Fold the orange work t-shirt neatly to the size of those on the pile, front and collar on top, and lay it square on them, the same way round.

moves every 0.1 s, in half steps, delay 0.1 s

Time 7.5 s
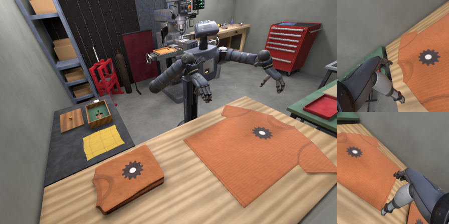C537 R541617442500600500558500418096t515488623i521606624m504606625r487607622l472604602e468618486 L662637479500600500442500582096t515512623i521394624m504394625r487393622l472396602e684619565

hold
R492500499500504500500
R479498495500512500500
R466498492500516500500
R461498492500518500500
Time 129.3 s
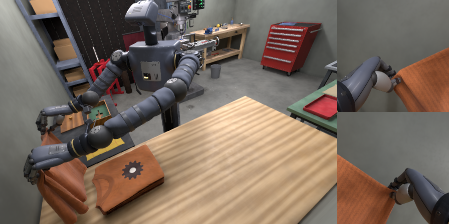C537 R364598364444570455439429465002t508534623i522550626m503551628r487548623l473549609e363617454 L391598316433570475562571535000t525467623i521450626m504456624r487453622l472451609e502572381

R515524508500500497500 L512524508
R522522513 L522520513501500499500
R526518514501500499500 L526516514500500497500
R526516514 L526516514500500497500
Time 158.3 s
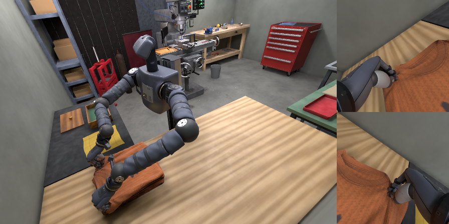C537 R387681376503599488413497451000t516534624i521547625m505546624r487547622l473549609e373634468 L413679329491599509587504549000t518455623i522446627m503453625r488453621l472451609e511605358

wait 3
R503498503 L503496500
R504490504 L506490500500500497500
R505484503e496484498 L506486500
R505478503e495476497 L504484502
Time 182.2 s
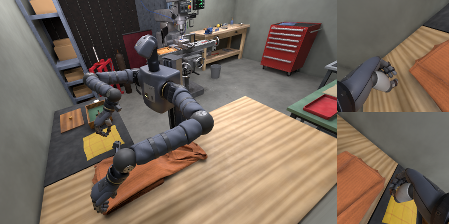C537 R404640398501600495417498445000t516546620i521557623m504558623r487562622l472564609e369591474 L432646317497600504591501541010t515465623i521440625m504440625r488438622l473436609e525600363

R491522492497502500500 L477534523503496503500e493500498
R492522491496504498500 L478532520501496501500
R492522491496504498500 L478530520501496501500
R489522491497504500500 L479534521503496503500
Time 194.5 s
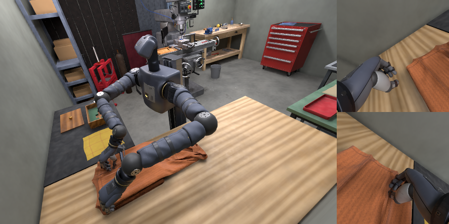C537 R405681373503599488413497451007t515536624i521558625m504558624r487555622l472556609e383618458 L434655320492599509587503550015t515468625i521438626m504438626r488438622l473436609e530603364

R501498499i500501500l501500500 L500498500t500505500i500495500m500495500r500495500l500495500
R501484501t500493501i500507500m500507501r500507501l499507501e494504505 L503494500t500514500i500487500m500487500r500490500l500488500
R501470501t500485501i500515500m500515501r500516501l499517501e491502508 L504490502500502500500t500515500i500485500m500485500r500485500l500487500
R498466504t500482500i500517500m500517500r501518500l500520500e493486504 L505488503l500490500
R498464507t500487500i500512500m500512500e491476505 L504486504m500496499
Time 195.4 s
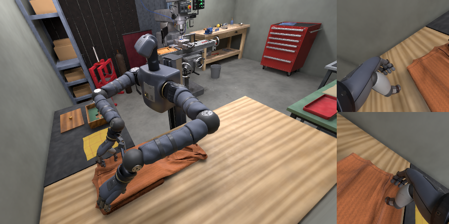C537 R405669375503599488414497450046t515516624i521577625m504577625r488577622l472580610e380613460 L435650321491599508587504549047t515484625i521422626m504423625r488422622l473420609e532602364

R500456524503496500500 L507480507497502500500
R500460527 L508484509
R500460527501498501500 L507482507499502499500
R500460524501496501500 L507484507499502499500
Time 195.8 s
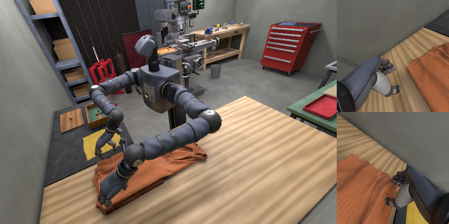C537 R405660381503599490415497448047t515516624i521578625m504578625r488578622l472581610e376608464 L437647323492599507588504547047t515484625i521422626m504423625r488422622l472420609e534602365

R500458524503496500500 L507484507499502499500
R498458525503498500500 L507482507499502499500
R498460525501496501500e489470515 L507480507
R500460524501496501500 L508482509499502499500
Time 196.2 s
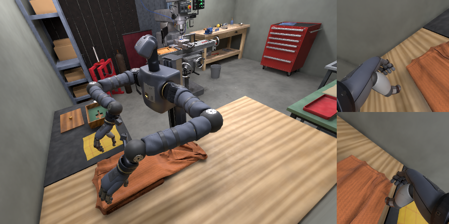C537 R405651387502600491416497446047t515516624i521578625m504578625r488578622l472581610e373603467 L439643324493600506589503546047t515484625i521422626m504423625r488422622l472420609e535601366

R501458526503496500500 L508484509
R500458527503498500500 L507484507497502500500
R498460525501498501500 L507482507
R500466521501496501500 L507484507499502499500
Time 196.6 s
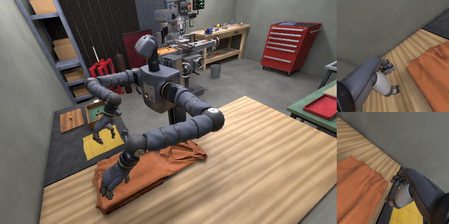C537 R405641393502600492418497443047t515516624i521578625m504578625r488578622l472581610e370596471 L440639326494600505589503545047t515484625i521422626m504423625r488422622l472420609e538601367

R501480513
R501494504
hold
hold
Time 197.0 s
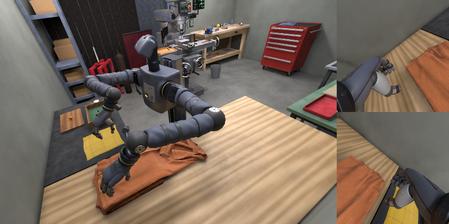C537 R405637396501600492419497442047t515516624i521578625m504578625r488578622l472581610e369595473 L441637327495600504590503544047t515484625i521422626m504423625r488422622l472420609e538601367

hold
hold
B497500501
B489500504
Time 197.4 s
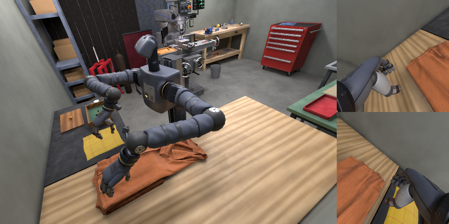C537 R405637396501600493419497442047t515516624i521578625m504578625r488578622l472581610e369595472 L441637327495600505590503544047t515484625i521422626m504423625r488422622l472420609e538601367

B478500507
L505494506 B468500511
B460499515
B452499519
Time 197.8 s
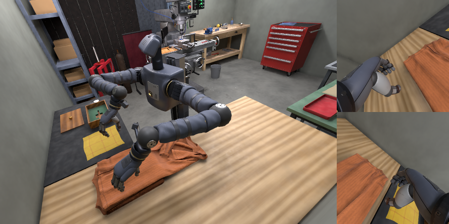C537 R418638402502600493420497439047t515516624i521578625m504578625r488578622l472581610e380595478 L456637335495600504588503547047t515484625i521422626m504423625r488422622l472420609e551601378

B445499519
B440499519
L503498503 B436499521
B433499522
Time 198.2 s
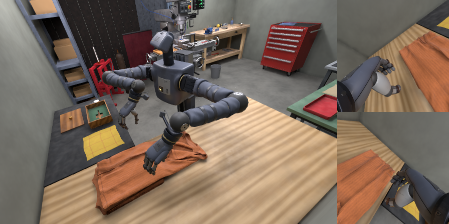C537 R439638414502600493424497435047t515516624i521578625m504578625r488578622l472581610e394595486 L481637349494600504586503551047t515484625i521422626m504423625r488422622l472420609e570601394

B432498523
B433498523
B436499521
B440499518
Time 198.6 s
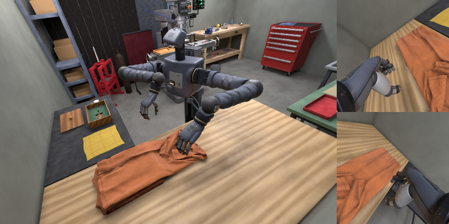C537 R467637432502600493429497430047t515516624i521578625m504578625r488578622l472581610e417595500 L514637370494600504582503557047t515484625i521422626m504423625r488422622l472420609e599601421

B446499519
B453499517
B460499513
B469499509
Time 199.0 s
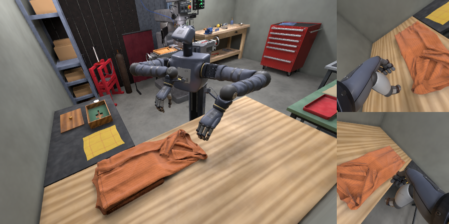C537 R489637449503600493433496426047t515516624i521578625m504578625r488578622l472581610e437595516 L539637389493600503578503562047t515484625i521422626m504423625r488422622l472420609e625601449

B479500506
B489500503
hold
hold
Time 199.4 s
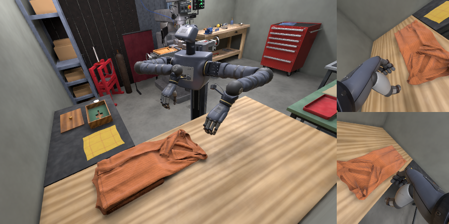C537 R494637453503600493434496425047t515516624i521578625m504578625r488578622l472581610e441595519 L545637394493600503578503563047t515484625i521422626m504423625r488422622l472420609e629601454

hold
hold
hold
hold
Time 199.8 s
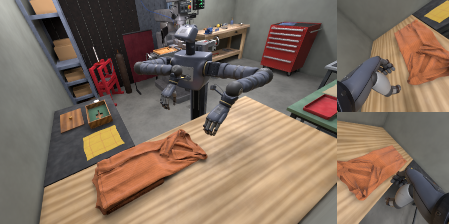C537 R494637452503600493434497425047t515516624i521578625m504578625r488578622l472581610e441595519 L544637393494600503577503563047t515484625i521422626m504423625r488422622l472420609e629601454

hold
R513520494497506503500 L497520503500504503500
R526538490496512504500 L494538505498506507500
R532546488493514504500 L496546504497506508500
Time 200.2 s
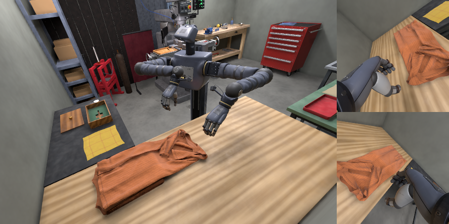C537 R496642451501600491431495428047t515516624i521578625m504578625r488578622l472581610e445597517 L543641394492600503579505561047t515484625i521422626m504423625r488422622l472420609e630602455

R531544486493514504500 L496546504497508508500
R529546488494514505500 L494546505498508507500
R529544488494514505500 L493544507498508507500
R529544488493514504500 L494544505498508507500
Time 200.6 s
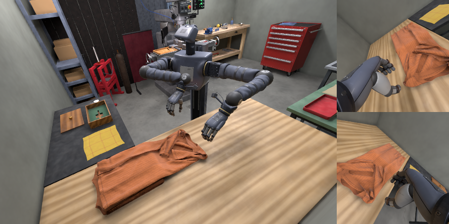C537 R503651448496599486424489437047t515516624i521578625m504578625r488578622l472581610e454602511 L542651395486599501582511556047t515484625i521422626m504423625r488422622l472420609e632606456

R529546488493514504500e545520479 L494546505498508507500
R529544488493514504500e547524480 L494546505497506508500
R529544488493514504500e549542480 L494546505497506508500
R530544489494514505500e549554483 L494544505499508508500e500508500
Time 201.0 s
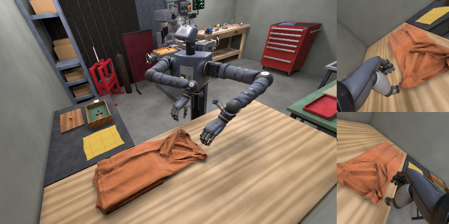C537 R508660445492598482418484445047t515516624i521578625m504578625r488578622l472581610e461606507 L541660396481598500584516552047t515484625i521422626m504423625r488422622l472420609e632608456

R528542489496512504500e548554487 L493540504498508507500
R517526493496508501500e527534495 L496526504498504504500
hold
hold
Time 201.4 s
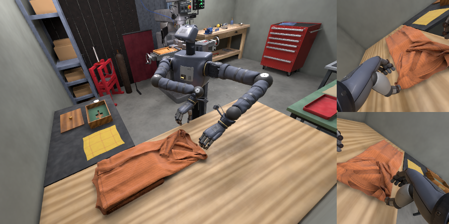C537 R513667443489597480415480452047t515516624i521578625m504578625r488578622l472581610e471616505 L540667396477597501585520549047t515484625i521422626m504423625r488422622l472420609e632609456

hold
R500510500 L500510500
R500520500e501526501 L499518501
R499524501e501530501 L500522503
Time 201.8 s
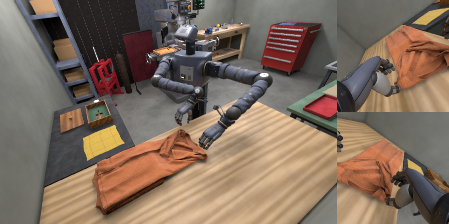C537 R513669443489597480415480452047t515516624i521578625m504578625r488578622l472581610e471619505 L540669397477597501585520549047t515484625i521422626m504423625r488422622l472420609e632610455

R497522503e500530503 L498522504
R499522501e498528504 L498522504
R499522501e503528503 L497522503
R499522501e501528504 L499522501501500501500
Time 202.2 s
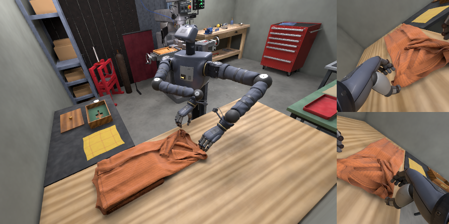C537 R513674443489597480415480452047t515516624i521578625m504578625r488578622l472581610e470623505 L539674397477597501585520549047t515484625i521422626m504423625r488422622l472420609e631611455

R499522501e500526506 L500522503
R499522501e500526506 L500522503
R499522501e500526506 L500520503
R499524501e498524507 L498522504
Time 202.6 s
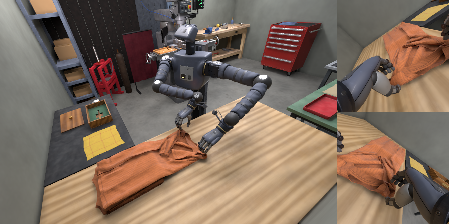C537 R513679444489597480415480452047t515516624i521578625m504578625r488578622l472581610e471631507 L539679398477597501585520549047t515484625i521422626m504423625r488422622l472420609e630612454

R499522501e501524507 L497520503500502500500
R500520500e504526507 L499520501
R500518500e501522507 L500518500
R501518501e502522506 L500518500
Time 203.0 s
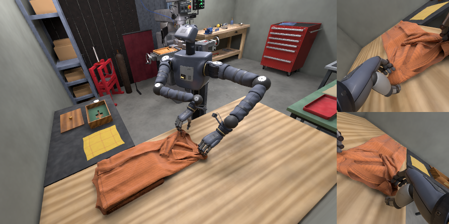C537 R512684444489597480415480452047t515516624i521578625m504578625r488578622l472581610e471635508 L539683398477597502586520548047t515484625i521422626m504423625r488422622l472420609e629613454

R501518501e504524507 L501518501
R500516500e504522507 L501518501
R499516501e501518507 L500516500
R499512501e501514504
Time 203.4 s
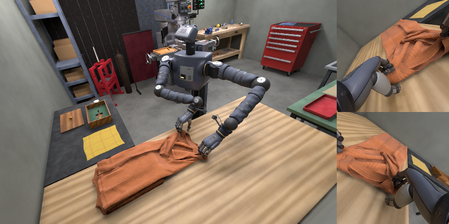C537 R513688444489597480415480452047t515516624i521578625m504578625r488578622l472581610e472641510 L539688398477597502585520548047t515484625i521422626m504423625r488422622l472420609e628614453

R500504500
hold
hold
hold
hold
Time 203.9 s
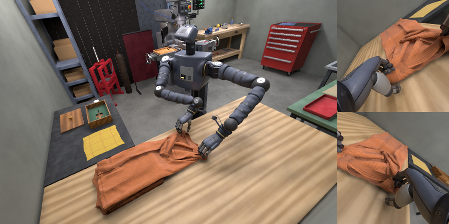C537 R513688444489597480415480452047t515516624i521578625m504578625r488578622l472581610e472641510 L539688398477597502585520548047t515484625i521422626m504423625r488422622l472420609e628615453

R500500500 L499502501
R500502500
R499504499
R499504499 L500502500
hold
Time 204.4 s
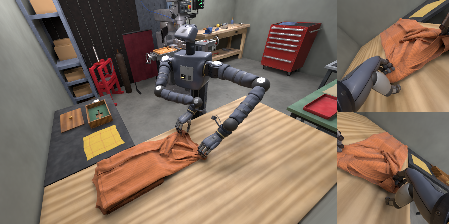C537 R512689443489597480415480452047t515516624i521578625m504578625r488578622l472581610e472642510 L539689398477597502585520548047t515484625i521422626m504423625r488422622l472420609e628615453

R500502500
R500504500 L499502501
hold
R500502500
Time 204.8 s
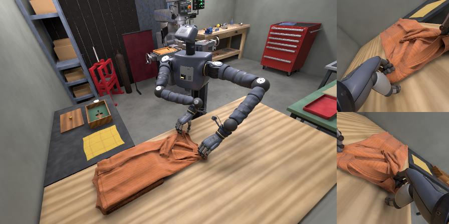C537 R512690443489597480415480452047t515516624i521578625m504578625r488578622l472581610e472642510 L539689398476597502585520548047t515484625i521422626m504423625r488422622l472420609e628615453

R500504500 L500502500
hold
R499502501
R497504500 L497502500
hold
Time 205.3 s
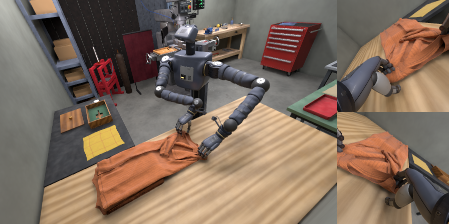C537 R512690443489597479415480452047t515516624i521578625m504578625r488578622l472581610e472642510 L539689398477597502585520548047t515484625i521422626m504423625r488422622l472420609e628615452

hold
R499506499
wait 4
L500502500
hold
R497504500
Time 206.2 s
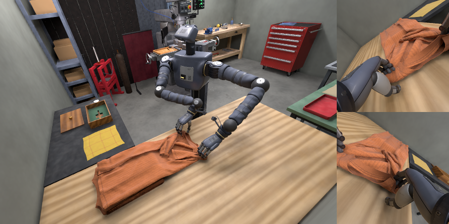C537 R513690443489597480415481452047t515516624i521578625m504578625r488578622l472581610e472642510 L539690399477597501585520548047t515484625i521422626m504423625r488422622l472420609e628615452

L499502499
hold
R497506500
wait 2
Rt500503500i500497500m500497500r500498500l500499500 Lt500497500i500504500m500502501r500502500l500502500
Rt500505500i500495500m500495500r500495500l500496500 Lt500495500i500506500m500505501r500505500l500504500
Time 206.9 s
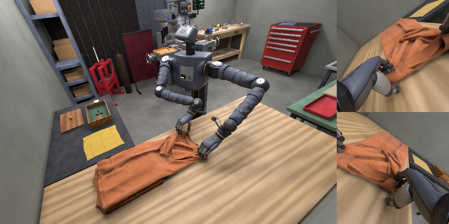C537 R513690443489597480415481452047t515516624i521578625m504578625r488578622l472581610e472642510 L538690398476597501585520548047t515484625i521422626m504423625r488422622l472420609e628615452

Ri500495500m500495500r500495500 Lt500495500i500507500m500505500l500504500
Rt500505500i500495500m500495500r500495500l500496500 Lt500495500i500507500m500506500r500505500l500504500
R497504500t500504500i500495500m500495500r500495500l500496500 Lt500495500i500507500m500506500r500505500l500504500
Rt500504500i500495500m500495500r500495500l500496500 Lt500496500i500507500m500506500r500505500l500505500
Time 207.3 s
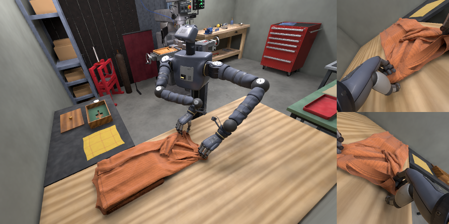C537 R513690443489597480415481452037t515519624i521572625m504572625r488573622l472576610e472642510 L538690398476597502585520548035t515479625i521430626m504428626r488427622l472424609e628615452

Rt500504500i500495500m500495500r500495500l500496500 Lt500495500i500507500m500506500r500505500l500505500
Rt500504500i500495500m500495500r500495500l500495500 Lt499495500i500507500m500506500r500505500l500505500
Rt500505500i500495500m500495500r500495500l500495500 Lt499495500i500507500m500506500r500505500l500505500
Rt500505500i500495500m500495500r500495500l500495500 L500502500t500495499i500507499m500506499r500505500l500505500
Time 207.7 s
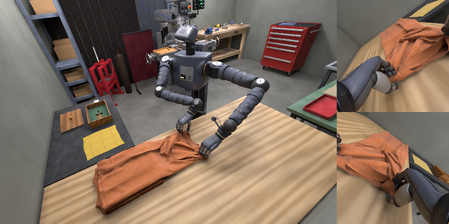C537 R512690443489597480415480452027t515524624i521565626m504565625r488567622l472571610e472642510 L538690398477597502585520548021t515473625i521439626m504436626r488434622l472431609e628615452

R499504499t500505500i500494500m500495500r500495500l500494500 Lt500495499i500508499m500506499r500505500l500505500
Rt500505500i500494500m500495500r500494500l500494500 Lt500495500i500507500m500506500r500505500l500506500
R500504500t500505500i500494500m500494500r500494500l501494500 Li500506500m500505500r500505500l500506500
Rt500505500i500494500m500494500r500494500l501494500 Lt500496500i500506499m500505500r500505500l500506500
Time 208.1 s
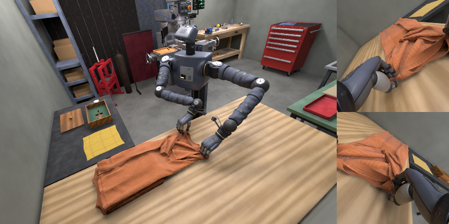C537 R512691443489597480415480452014t515529625i521558626m504559626r488561622l472563610e472642510 L538690398477597502585520548008t515468624i521447626m504443626r488440622l472437609e628615452

R500504500t500505500i500494500m500494500r500494500l500494500 Lt500493499i499506498m500506499r500505500l500506500
Rt500505500i500493499m500494499r500494500l500494500 Lm500506499r500506500l501506500
R500504500t500506500i500493498m500498499r500494499l500494500 L500502500t501497499m500507499r500506500l501506500
R500506500t500507499r500494499l500494500 Lt501491498m500503499r500507499l500506500
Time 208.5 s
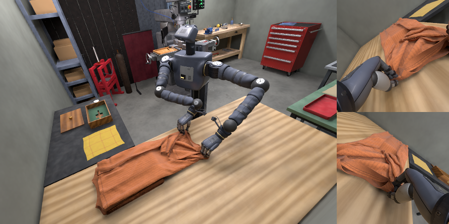C537 R512691443489597479415480452003t515534625i521551626m504553626r487553622l472555610e472642510 L538690398477597501586520548004t514468625i521450626m504448626r488447622l472446610e627615452

Rl500495499 Lt503475491i499513495m501507496
Rt501516495i499491497m501495498 Lt505461482i498521490m501510494
R500504500t503530487i498483493m501491496r500498500 Lt507456476i496525487m501513492r500502500
R500504500t505542476i496475488m501487494 Lm501514492
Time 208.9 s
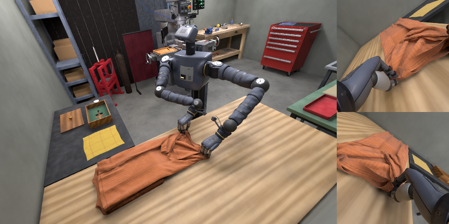C537 R512691443489597479415480452001t516536625i522551626m504554625r487549622l472549609e472643510 L538690398476597501585520548001t514466625i522451625m504448627r487451622l472451610e627615452

hold
R500506500t506542476i499475487
L500500500
hold
